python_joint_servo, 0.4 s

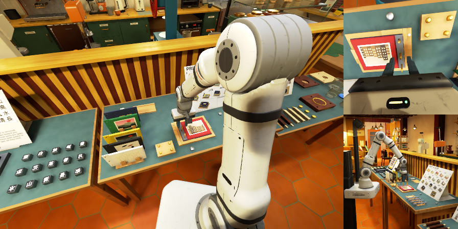R joints -24 20 124 0 36 -1, 444 174 74, 1 0 -100, -43 90 0, 34. Torso joints 467. Base. Head 9 49. Camera 1 162 667, 65 10 -75, 16 -99 0
arm.servo_j([-0.426, 0.343, 2.162, -0.005, 0.630, -0.011])
arm.gripper.move(0.034)
torso.move(0.467)
base.move(0.000, 0.000, 0.000)
head.move(0.156, 0.855)

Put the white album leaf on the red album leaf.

arm.servo_j([-0.382, 0.255, 2.173, 0.284, 0.747, -0.060])
arm.gripper.move(0.026)
